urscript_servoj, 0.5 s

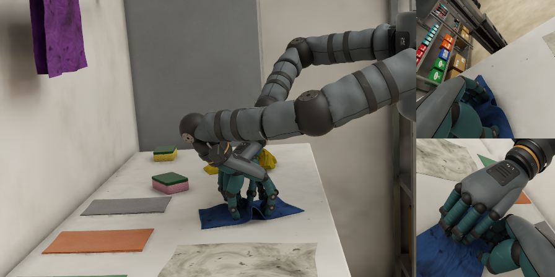R joints 89 28 -116 97 58 -30 48, 463 8 15, -4 7 -100, 73 69 2, 6, tips 18 38 123, 21 60 125, 4 58 124, -13 59 122, -28 59 109. L joints 69 12 -70 43 97 -107 -131, 445 82 16, 1 -9 -100, 94 33 -2, 52, tips 15 -14 124, 21 -80 125, 5 -80 125, -13 -81 122, -28 -83 109. Torso joints 774. Camera 380 1201 401, 13 -97 -19, -99 -11 -8
servoj([1.5524, 0.4899, -2.0250, 1.6975, 1.0136, -0.5264, 0.8380]) # right
rq_move(240) # right
set_thumb([0.018, 0.038, 0.123]) # right
set_index([0.021, 0.060, 0.125]) # right
set_middle([0.004, 0.058, 0.124]) # right
set_ring([-0.013, 0.059, 0.122]) # right
set_little([-0.028, 0.059, 0.109]) # right
servoj([1.1968, 0.2180, -1.2225, 0.7582, 1.6852, -1.8613, -2.2856]) # left
rq_move(117) # left
set_thumb([0.015, -0.014, 0.124]) # left
set_index([0.021, -0.080, 0.125]) # left
set_middle([0.005, -0.080, 0.125]) # left
set_ring([-0.013, -0.081, 0.122]) # left
set_little([-0.028, -0.083, 0.109]) # left
set_torso([0.774])

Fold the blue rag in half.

servoj([1.4974, 0.4367, -1.9226, 1.7512, 0.7855, -0.8558, 1.2228]) # right
rq_move(164) # right
set_thumb([0.012, 0.019, 0.124]) # right
set_index([0.021, 0.069, 0.125]) # right
set_middle([0.004, 0.074, 0.125]) # right
set_ring([-0.013, 0.070, 0.122]) # right
set_little([-0.028, 0.072, 0.110]) # right
servoj([1.1904, 0.2183, -1.2253, 0.7591, 1.6807, -1.8516, -2.2883]) # left
rq_move(113) # left
set_thumb([0.015, -0.012, 0.125]) # left
set_index([0.021, -0.081, 0.126]) # left
set_middle([0.004, -0.080, 0.125]) # left
